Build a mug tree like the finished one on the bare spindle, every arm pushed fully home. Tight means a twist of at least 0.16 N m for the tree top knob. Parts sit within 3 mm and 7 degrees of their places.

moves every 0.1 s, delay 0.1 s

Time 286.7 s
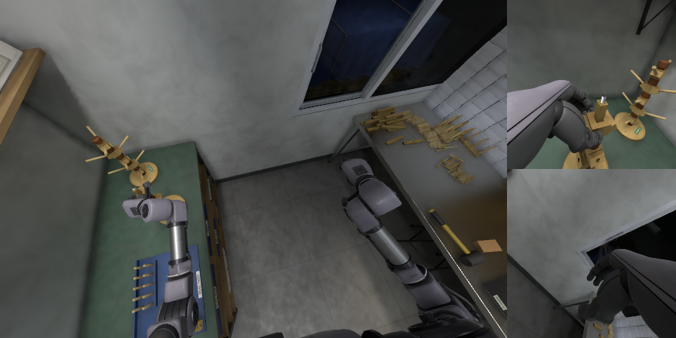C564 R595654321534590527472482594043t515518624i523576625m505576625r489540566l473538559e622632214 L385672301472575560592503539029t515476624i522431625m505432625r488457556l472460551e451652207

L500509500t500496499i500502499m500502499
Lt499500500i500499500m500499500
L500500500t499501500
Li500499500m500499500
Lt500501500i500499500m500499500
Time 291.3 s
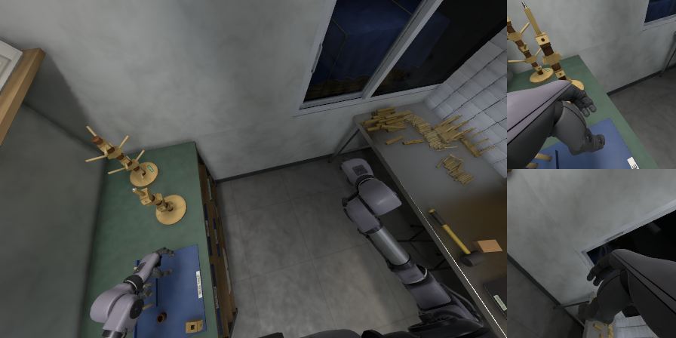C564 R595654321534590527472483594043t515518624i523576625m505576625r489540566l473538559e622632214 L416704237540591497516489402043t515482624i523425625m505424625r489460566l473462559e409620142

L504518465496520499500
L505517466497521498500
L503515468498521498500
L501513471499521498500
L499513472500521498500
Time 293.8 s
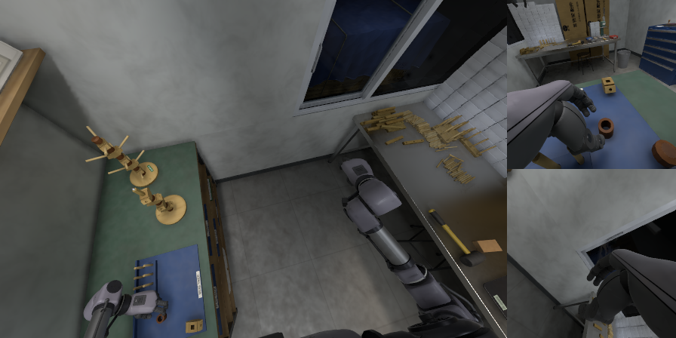C564 R595654321534590527472482594043t515518624i523576625m505576625r489540566l473538559e622632214 L400731189514588455404500471043t515482624i523425625m505424625r489460566l473462559e408634164

L504521488
L502513493i500504500m500505500
Lt500497500i500504500m500505500
Lt500497500i500504500m500505500
Lt500497500i500504500m500505500
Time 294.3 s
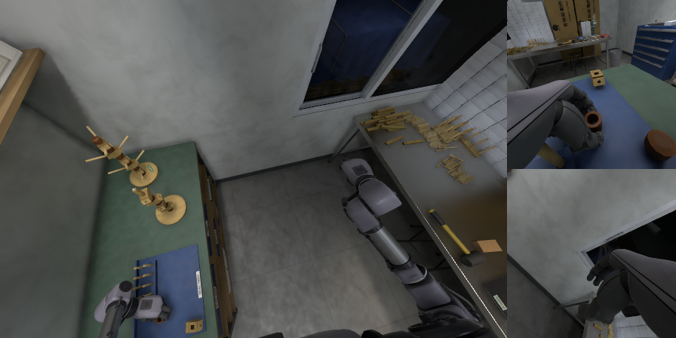C564 R595654321534590527472482594043t515518624i523576625m505576625r489540566l473538559e622632214 L402739183511588454403500477033t515478624i523429625m505430625r489460566l473462559e413639169

Lt499500500i500504500m500502500
Lt500501500i500504500m500499500
L500498500t500499500i500499500m500501500
L499490500t501492499i500501500m500504499r500500499
L500480502500499500500t501486497i500503499m500507498r500500497l500500497
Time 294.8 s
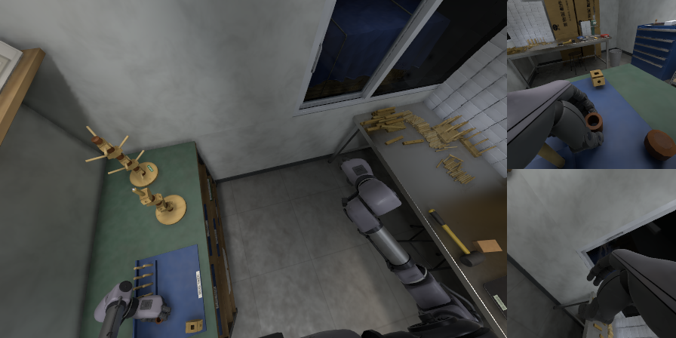C564 R595654321534590527472482594043t515518624i523576625m505576625r489540566l473538559e622632214 L402739183511588454403500477030t515478624i522434625m505433625r489460566l473462559e413639168

L502474508500494500500t501490498m500505498
L505472516500487500500t500491498i500505499m500506498r500500497
L507472523499482499500t500490498i500505499r500500497l500500498
L508470529497480498500t500488497i500506498m500507497l500500498
L505470538497479499500t501486497i499507498m500508497r500500497l500500498
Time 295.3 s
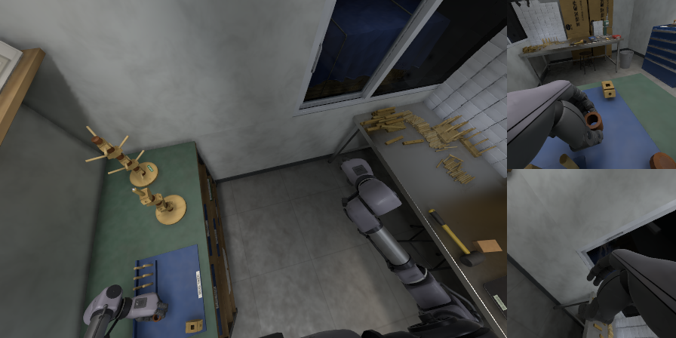C564 R595654321534590527472482594043t515518624i523576625m505576625r489540566l473538559e622632214 L403726189517588456407499463026t515475624i522433625m505434625r489460562l473462556e406630158

L499472544498479500500t501484496m500509497r500499497l500499498
L493473548499479501500l500499498
L490473551499479502500r500499497l500499498
L488473552500480502500r500499498l500499498
L487474551500480501500
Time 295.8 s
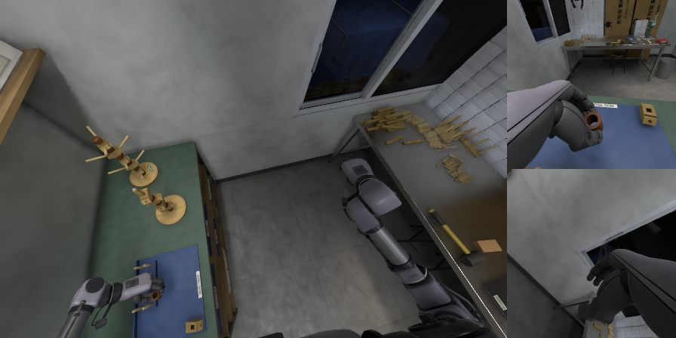C564 R595654321534590527472482594043t515518624i523576625m505576625r489540566l473538559e622632214 L403712212532587461427496432026t515475624i522434625m505434625r488459558l473461553e396620159

L486474550500480501500
L486472551500480501500
L486471550500480501500
L486472549499479501500
L486473547499479502500
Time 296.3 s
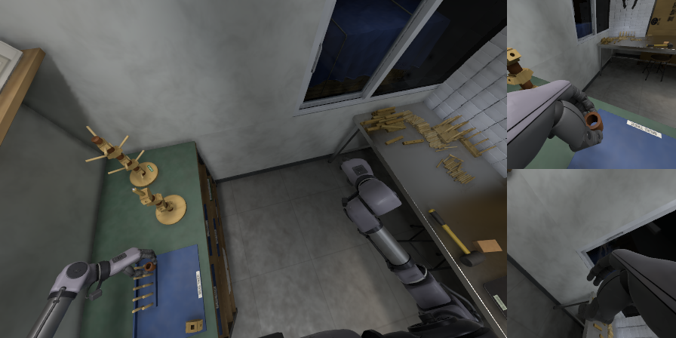C564 R595654321534590527472482594043t515518624i523576625m505576625r489540566l473538559e622632214 L396697238541587473454494411026t515475624i522434625m505434625r488458556l472461551e388614165

L486472547500479502500
L486472546500479502500
L486472545501479501500
L486471543501479501500
L485468542501479501500
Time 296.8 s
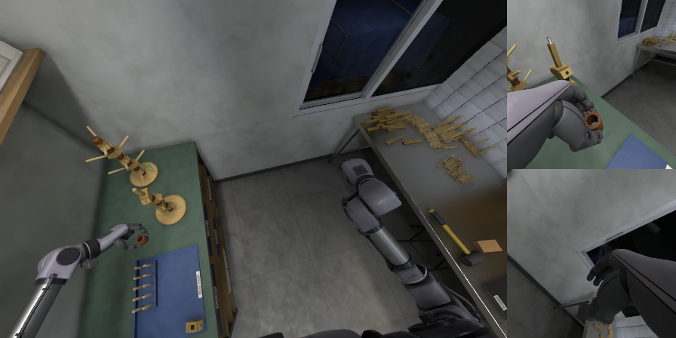C564 R595654321534590527472482594043t515518624i523576625m505576625r489540566l473538559e622632214 L389684260546588487486492401026t515475624i522434625m505434625r488458556l472461551e384612171

L484466539501479501500
L484464537501479501500
L484464533501479501500
L484464530502479501500
L484463528503479501500
